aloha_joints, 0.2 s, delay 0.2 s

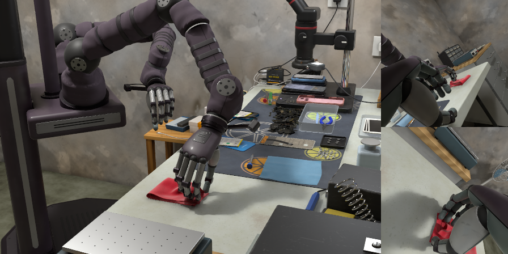R joints 23 48 -54 87 -24 43 102, 226 -793 16, -14 1 -99, -76 -64 10, 36, tips 15 17 139, 21 67 140, 4 69 140, -13 67 136, -28 69 121. L joints -8 90 64 106 24 -12 -107, 225 -434 74, -17 -65 -74, 9 74 -67, 30, tips 15 -20 140, 21 -65 141, 4 -65 141, -13 -65 136, -27 -68 121. Torso joints 429. Camera -153 -1778 564, 32 88 -34, 94 -35 -3
[-0.134, 1.567, 1.124, 1.841, 0.412, -0.214, -1.865, 0.26, 0.015, -0.020, 0.140, 0.021, -0.065, 0.141, 0.004, -0.065, 0.141, -0.013, -0.065, 0.136, -0.027, -0.068, 0.121, 0.407, 0.833, -0.939, 1.522, -0.424, 0.755, 1.772, 0.31, 0.015, 0.017, 0.139, 0.021, 0.067, 0.140, 0.004, 0.069, 0.140, -0.013, 0.067, 0.136, -0.028, 0.069, 0.121, 0.429]

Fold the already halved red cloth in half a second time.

[-0.134, 1.567, 1.124, 1.842, 0.412, -0.215, -1.865, 0.26, 0.015, -0.021, 0.140, 0.021, -0.065, 0.141, 0.004, -0.065, 0.141, -0.013, -0.065, 0.136, -0.027, -0.068, 0.121, 0.396, 0.841, -0.943, 1.525, -0.424, 0.757, 1.783, 0.22, 0.015, 0.025, 0.139, 0.021, 0.063, 0.140, 0.004, 0.065, 0.140, -0.013, 0.061, 0.136, -0.028, 0.065, 0.121, 0.429]
